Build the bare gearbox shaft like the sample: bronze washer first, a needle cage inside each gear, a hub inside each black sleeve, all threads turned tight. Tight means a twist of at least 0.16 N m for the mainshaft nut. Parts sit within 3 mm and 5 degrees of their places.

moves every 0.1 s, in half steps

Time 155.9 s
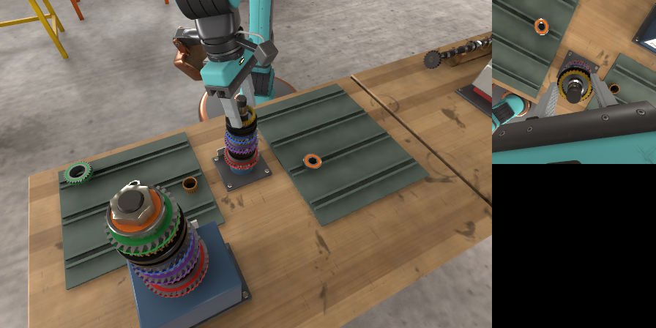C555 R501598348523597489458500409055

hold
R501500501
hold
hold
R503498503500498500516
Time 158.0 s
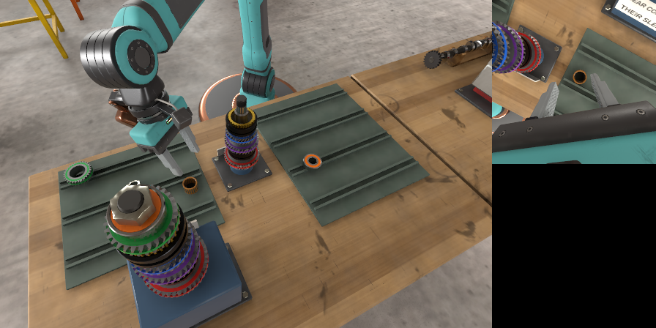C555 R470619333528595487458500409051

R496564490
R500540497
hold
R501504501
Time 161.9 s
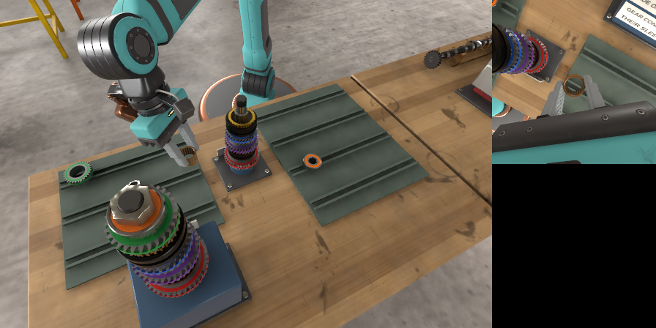C555 R473610334529595488461501408033

R557368528499494499500
R567376532499494499500
R578390541500494500500
R588406548500494500500
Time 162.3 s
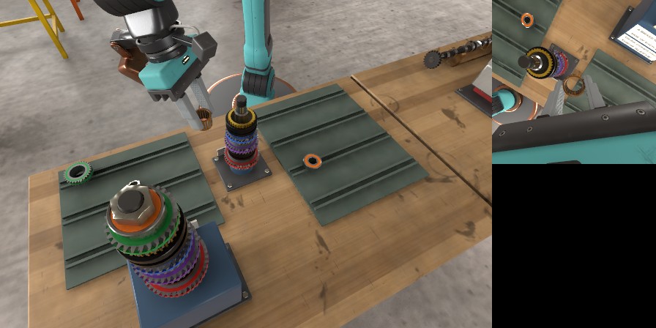C555 R484588339529595489464500407033

R588434551
R578460546499496499500
R558482538
R541494527
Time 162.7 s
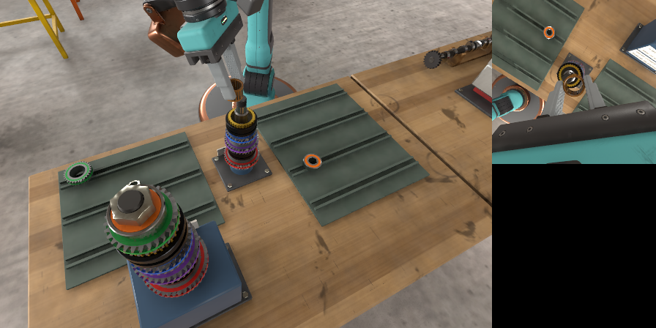C555 R498579347530595489466500406033

hold
R510500507
hold
hold
hold
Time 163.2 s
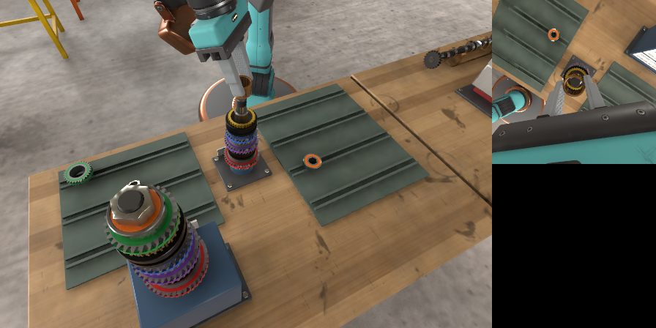C555 R500580349530595489466500406033

R500512503
R499528504
R500542506
R500546506
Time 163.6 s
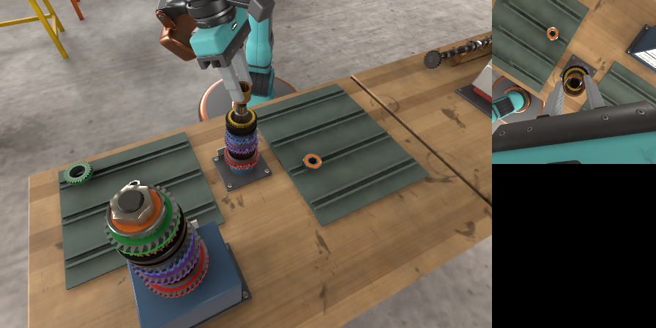C555 R500584349530595489466500406033

R501544504
R500540503
R501536501
R501532501
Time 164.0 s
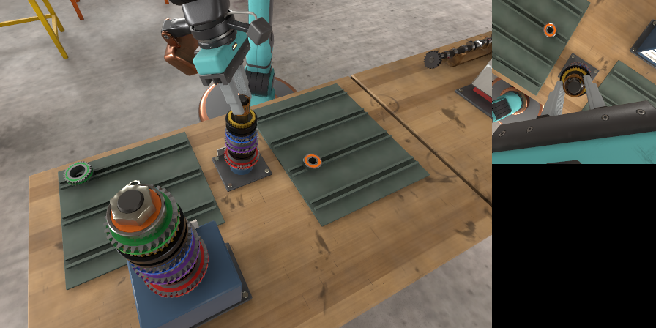C555 R500591349530595489466500406033

R503530503
R501526504
R501514504
hold
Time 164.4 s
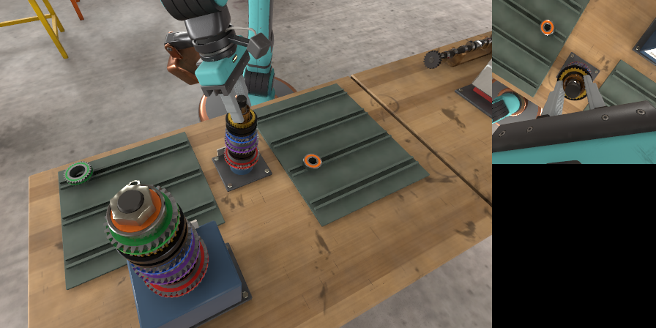C555 R500597349530595489466499406033

hold
hold
R501498504500500500516
hold
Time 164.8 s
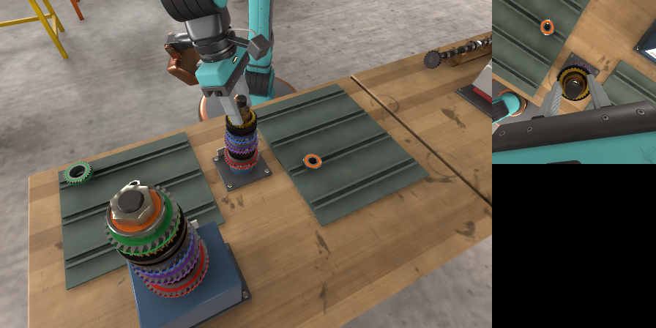C555 R500597349530595489466500406049

hold
hold
R490490504
R470478510
R441470514500502500500
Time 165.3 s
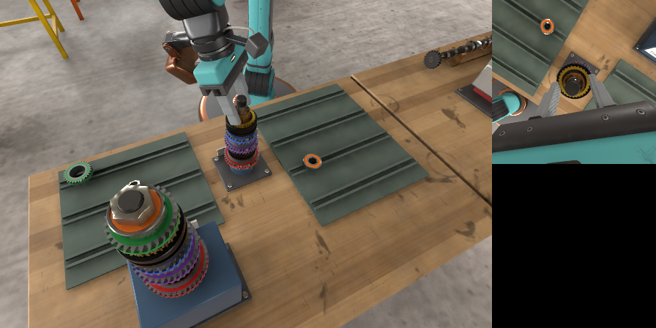C555 R498596349530595489466500406049

R411470516
R385482510499502499528
R367498503500504497500
R356516495
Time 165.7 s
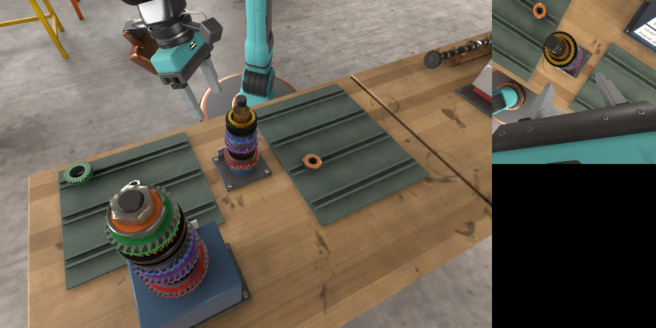C555 R480592351531594488465500406077

R354530488500504500500
R356542483500504500500
R359548481499504499500
R361552478499504499500
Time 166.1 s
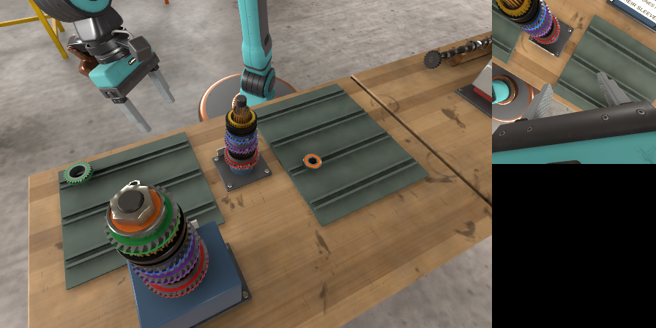C555 R455599348532594488463500407077

R361556475499504499500
R364556475500506500500
R364558475500506500500
R364560475
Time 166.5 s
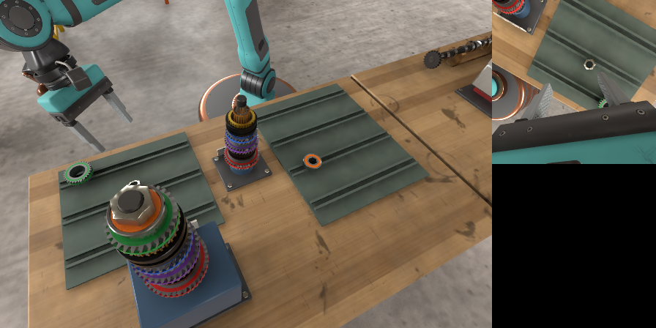C555 R430609343532594486460501408077

R364560475497504500500
R375560478
R395556483
R428544490500502500500
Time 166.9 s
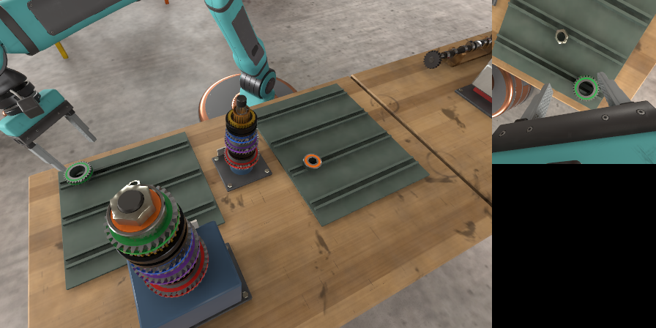C555 R408620339533593485459500409077

R462528496
R484514501
hold
hold
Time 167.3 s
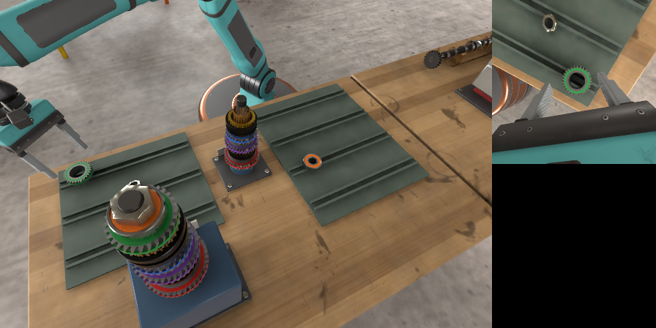C555 R403624338533593485458500409077

hold
hold
R503516500
R503538500
R503556500
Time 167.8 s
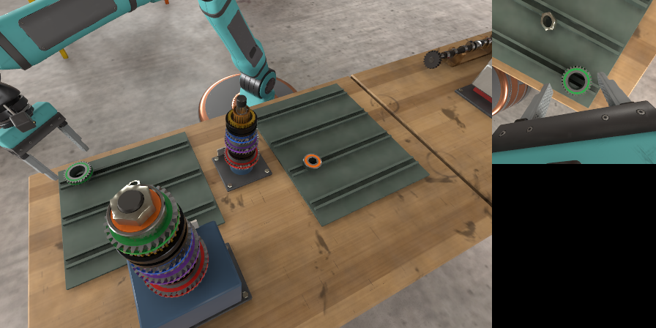C555 R403627338533593485458500409077

R501556501
R501544501500500503500
R501528501
R501514501
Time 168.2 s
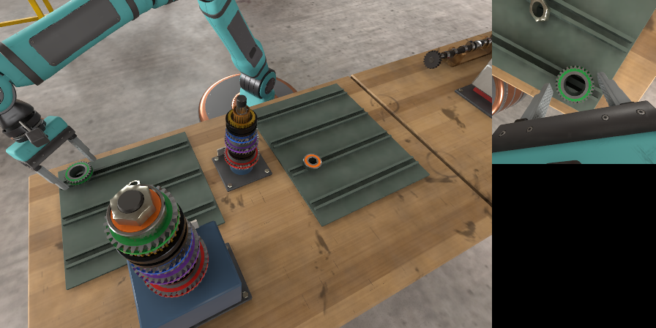C555 R403636338532594485458500409077

hold
hold
hold
R501496504500500500492
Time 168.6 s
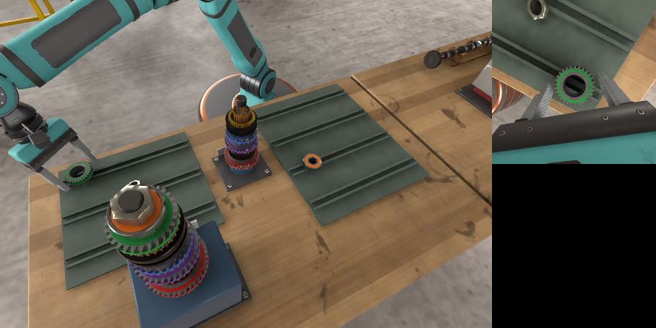C555 R403637338532594485458500409077

hold
R500496503499500499492
R501496501499500499492
R501496501500500500492
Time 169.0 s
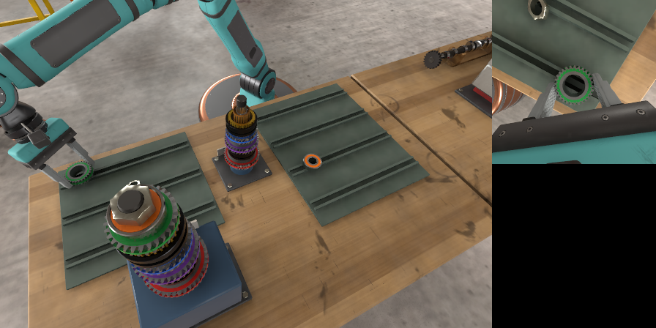C555 R403637338532593485458500409061

R503496503500500500492
hold
R500496503500500500492
R500492503
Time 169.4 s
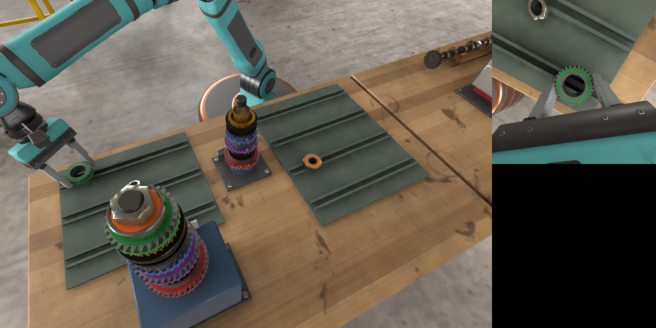C555 R403637338532593485458500409060

R503474503
R511450503
R527420504
R544400507
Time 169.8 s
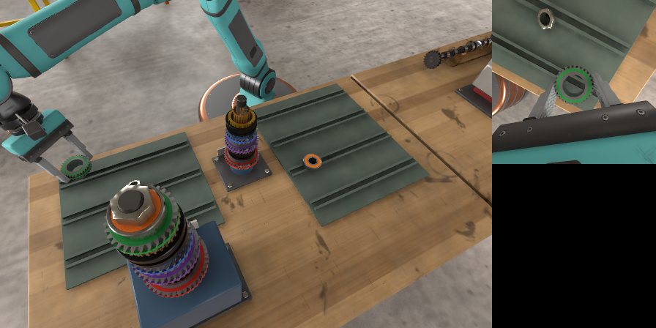C555 R404631338532594485458500409060

R569392510
R592390512
R610398514
R619406517
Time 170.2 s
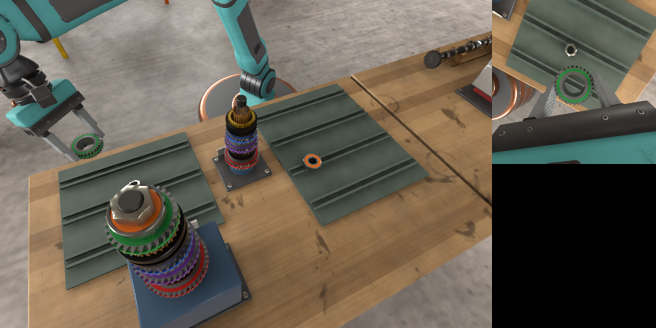C555 R418613340532594485458500409060

R624414517
R627418517500500500500
R630422517
R632426518
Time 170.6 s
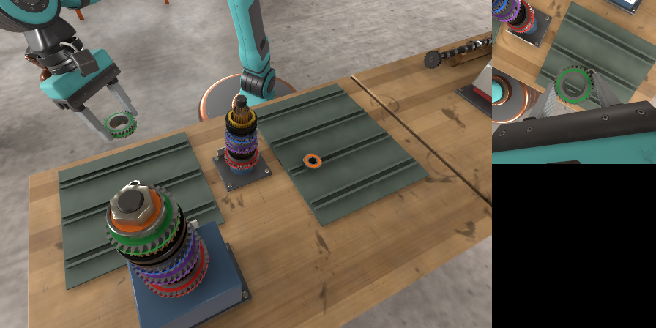C555 R443598342531594485458500409060

R633430519
R634432518
R637436518
R637440518
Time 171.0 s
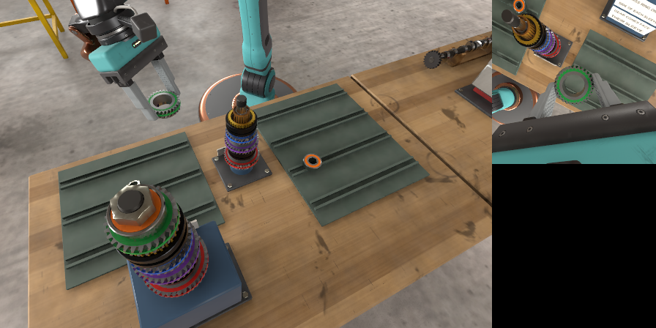C555 R467587345531594485458500409060

R640446518
R639452519
R630466517
R615480515500500500500
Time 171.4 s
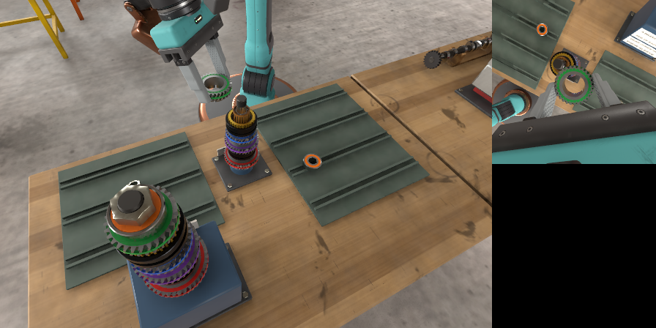C555 R490580348531594485458500409060

R586492513
R559498508
R531498506
hold
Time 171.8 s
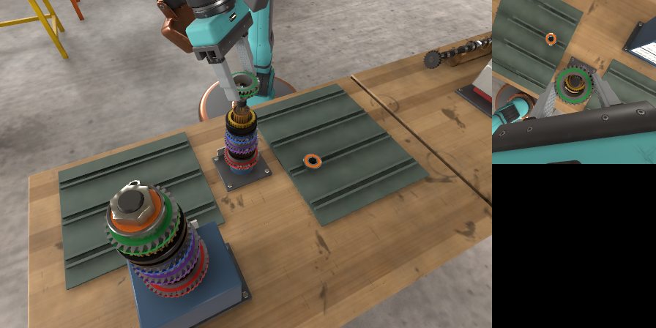C555 R500580349531594486458500409060

hold
hold
R499512504499500499500
R497528506
R497542506
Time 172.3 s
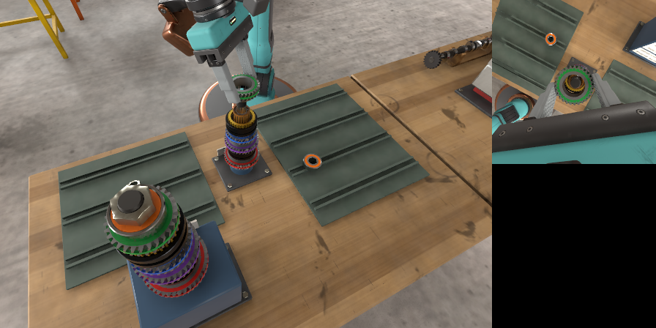C555 R500582349532594485458500409060

R500546506
R500544503
R501540504
R500534503
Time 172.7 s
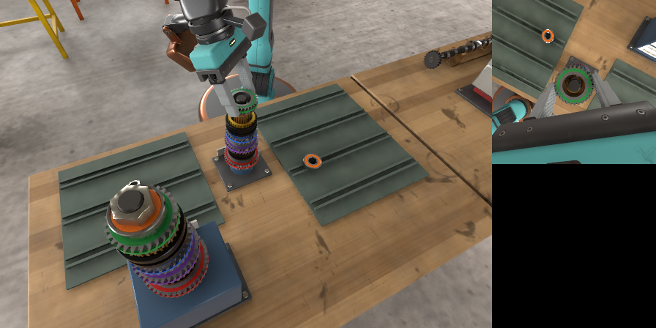C555 R500590349532594485458500409060

R501532504
R501528504
R501522504
R500512503
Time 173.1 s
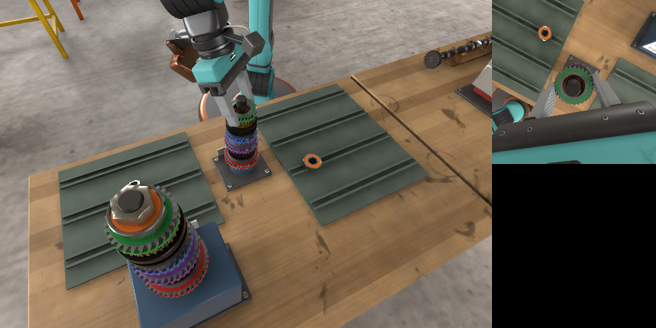C555 R500596349532594485458500409060

hold
hold
R501500501500500500516
hold
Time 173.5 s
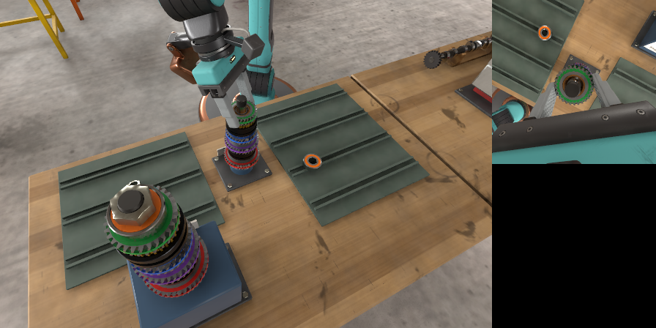C555 R500597349532594485458500409068

R503500503
R501498504
R501496504
R501486501
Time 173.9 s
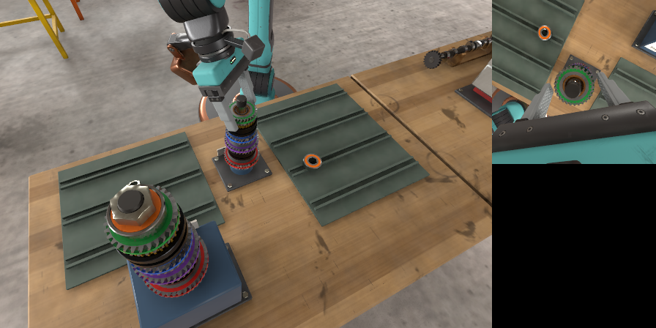C555 R500597349532594485458500409076

R504472501
R516462499499502501500
R534460497500504503500
R569468496501512504500
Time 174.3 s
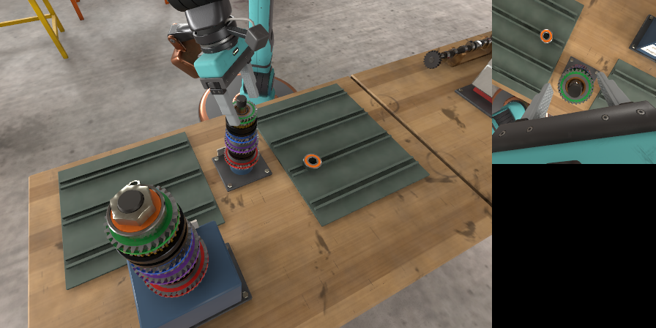C555 R502592348531594485457500410076

R600482498503518503492
R624504505503526506500
R634526512504530507494
R633552517506532508500
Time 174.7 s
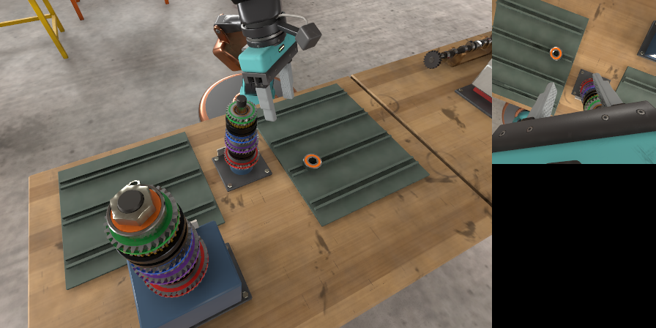C555 R521592348526595483445500417063

R624572517504532507500
R603596512506530506500
R582612508504526504500
R552618501504520504500
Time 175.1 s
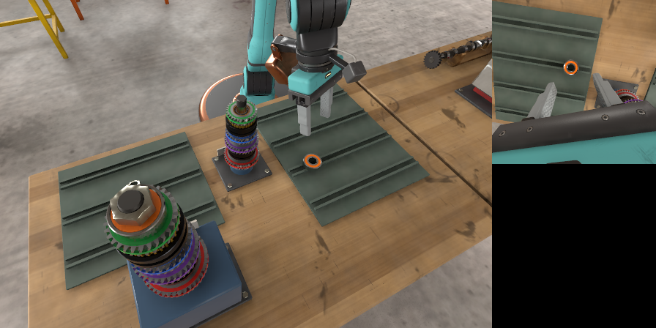C555 R541608350518597482430500428063

R531610497
R513584499
R504560499500502500500
R499530501
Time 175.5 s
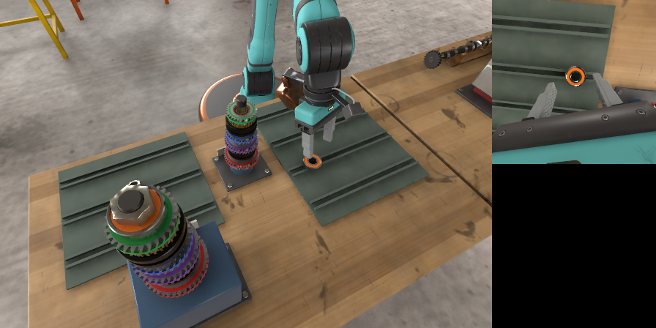C555 R545624349516597482427499432063

R499512501
hold
hold
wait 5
R500518503
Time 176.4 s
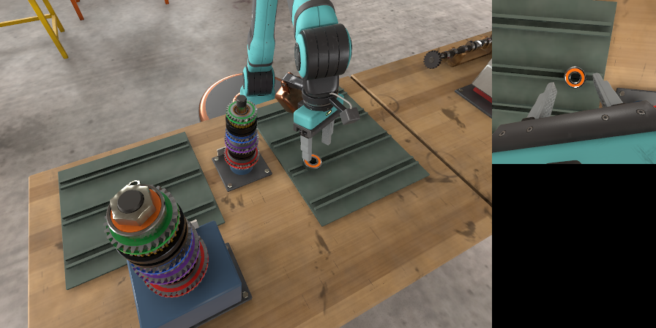C555 R544626349516597482426499432063

R501538501501500499500
R501556501
R501556501
R500544503
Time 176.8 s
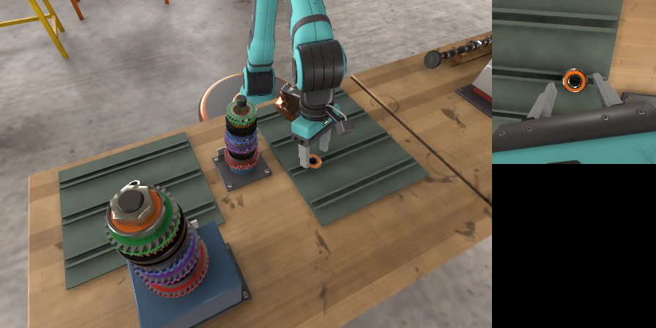C555 R545634349517597483426500432063

R500530503
R500514503
hold
R500500503
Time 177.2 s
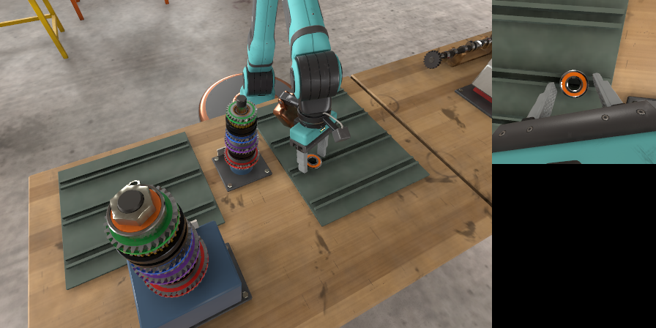C555 R545639349517597483426500432063

hold
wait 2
R500498503500500500460
R501498501500500500460
R501496501500500500460
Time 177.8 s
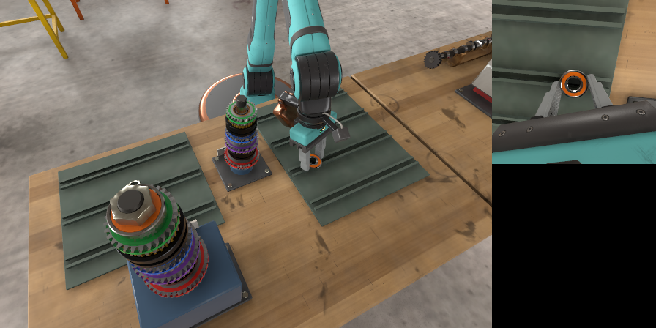C555 R544639349517597483426500432045

R501496501500500500490
R499492501499500501490
R497472503499500501490
R494444506
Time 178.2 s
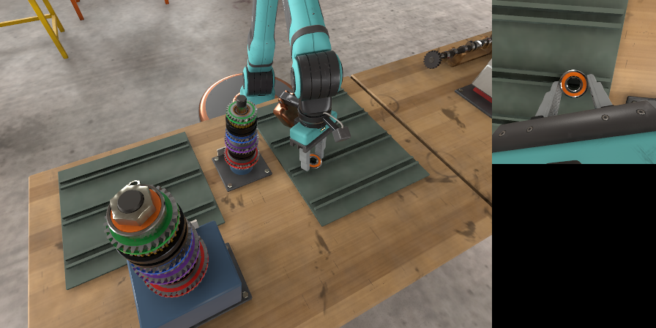C555 R544638349516597482426500432045

R487410510500498500500
R479386513
R465370518
R453362519499498499500
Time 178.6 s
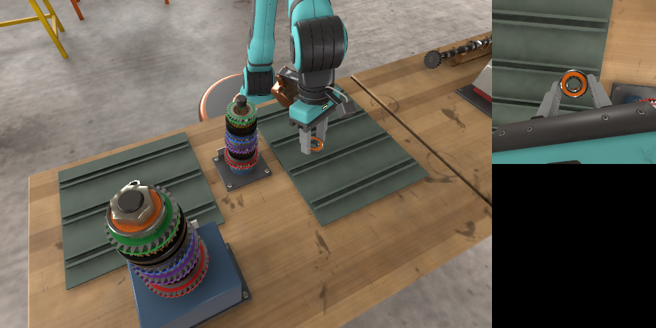C555 R542623351516597483427500432045

R441362514
R429368503499496499500
R418376492
R407384483499496499500
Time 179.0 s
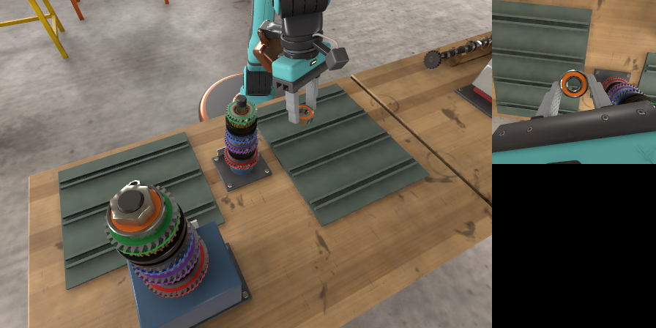C555 R529597352517597482428500430045

R391398482
R383414485
R388442490499498501500
R402466496
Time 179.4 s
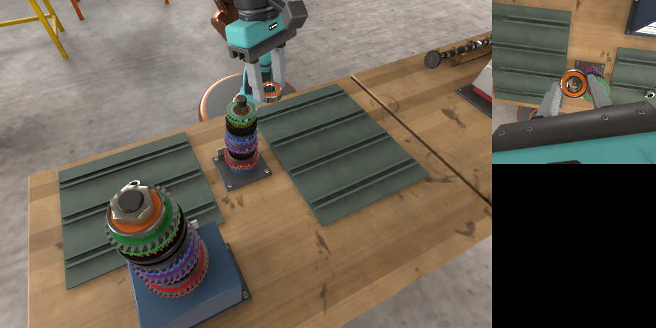C555 R510582349518597482429501429045

R429490500
R452500500
R477502503
R492500503
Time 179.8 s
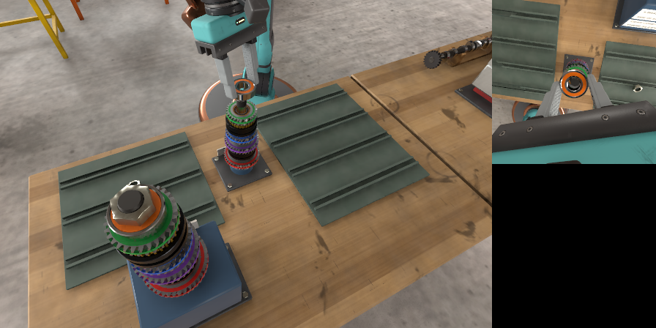C555 R500581348518597482430500429045

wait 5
R503496503
hold
hold
R501506504499500499500
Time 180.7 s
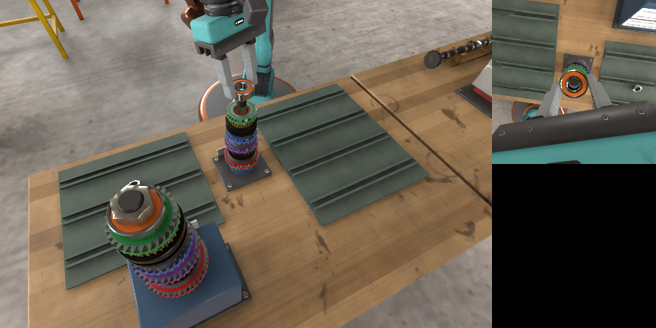C555 R500581349518597482430500429045

R501512507
R501518507
R503518506499500499500
R501520504
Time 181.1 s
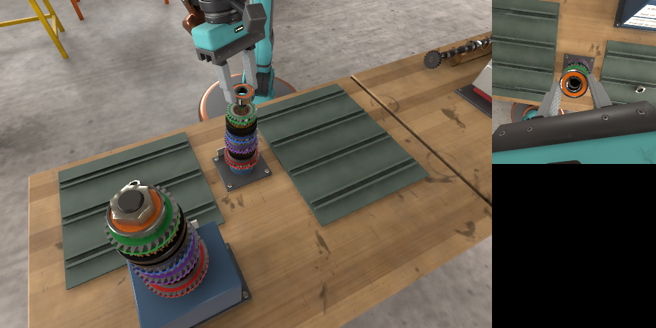C555 R500585349519596481430500429045

R500522503
R501516504
hold
hold
hold
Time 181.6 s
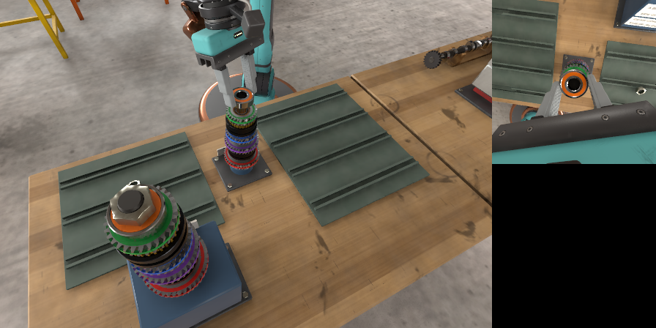C555 R499586349519596480430499429045

R501506504503500500513
hold
hold
hold
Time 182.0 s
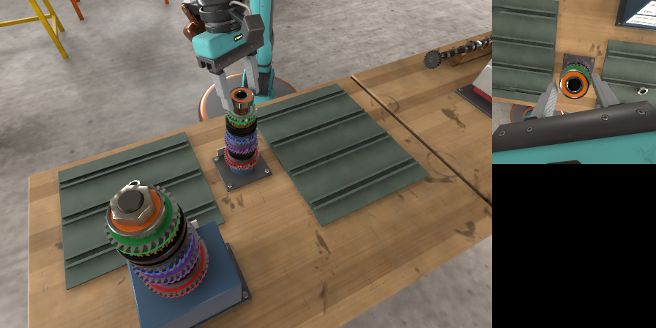C555 R500588349519596481430500429058

R503490503507500507500
R503482503517500517500
R501472501526500525500
R500468503528500531500
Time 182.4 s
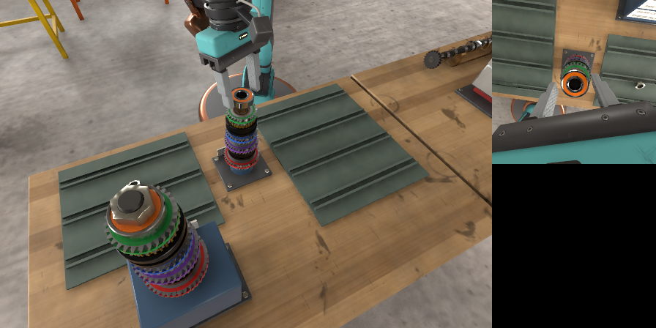C555 R500585349511599489430500429058

R500472503523500525500
hold
R501492504506500506500
hold
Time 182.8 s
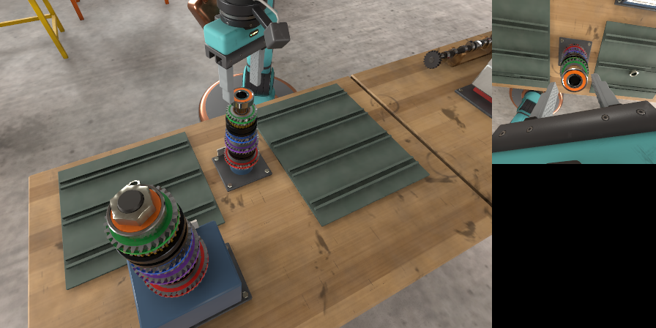C555 R500582349500600500429500429058

R500498503500500500466
R501498501
hold
hold
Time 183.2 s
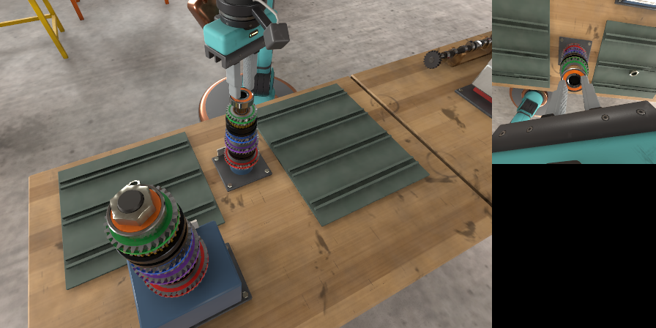C555 R499582349500600500429500429024

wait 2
R501502504
R501514504
R501524504
R500532503
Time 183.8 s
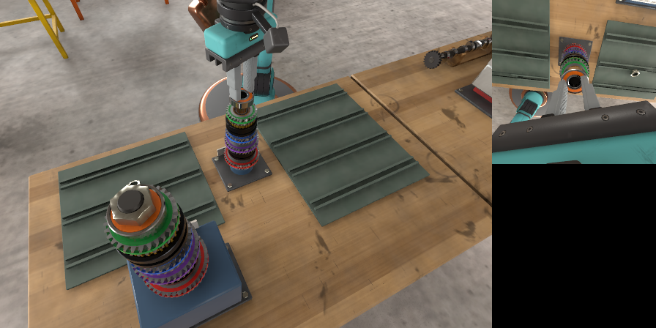C555 R500584349500600500429500429024

R501534501
R501542501
R501544501
R501544501
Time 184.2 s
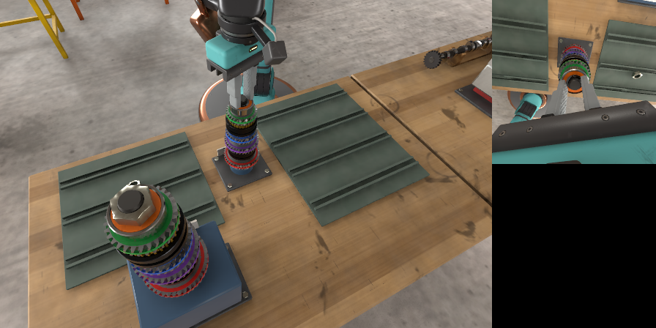C555 R499589349500600499429499429024

R501538501
hold
R501526501
R501514501
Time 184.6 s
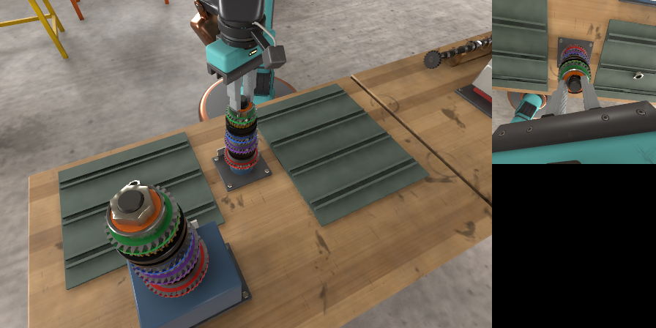C555 R499590349500600499429500429024

R501502501500500500517
R501494501500500500500
R500490503
R501488504
